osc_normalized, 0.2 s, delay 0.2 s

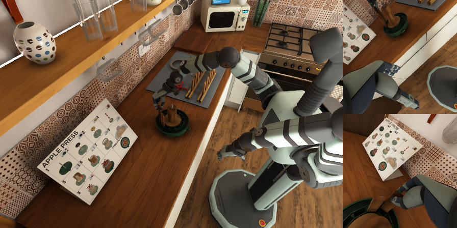R 624 -278 164, 4 31 -95, 100 -6 2, 1, tips 13 28 105, 14 46 106, 6 38 52, -8 36 46. L 304 54 161, -40 5 -92, -80 47 37, 81, tips 13 10 103, 18 -89 104, 3 -89 105, -11 -90 102. Base. Camera 609 457 941, -5 -66 -75, -100 9 -1

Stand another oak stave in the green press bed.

[-0.006, 0.005, -0.026, -0.009, 0.004, -0.012, 1.00, 0.000, 0.000, 0.000, 0.000, 0.000, 0.000, 0.000, 0.000, 0.000, 0.000, 0.000, 0.000, 0.000, 0.000, 0.000, 0.000, 0.000, 0.000, -1.00, 0.000, 0.000, 0.000, 0.000, 0.000, 0.000, 0.000, 0.000, 0.000, 0.000, 0.000, 0.000, 0.000, 0.000, 0.000]
